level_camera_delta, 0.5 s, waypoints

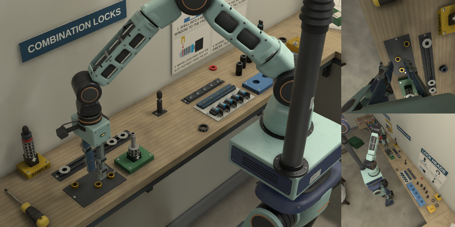R -212 1081 1175, 1 100 1, -71 0 71, 35. Base. Camera 1154, 0 60 80, 100 0 0

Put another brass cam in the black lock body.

R500545500 B500500500
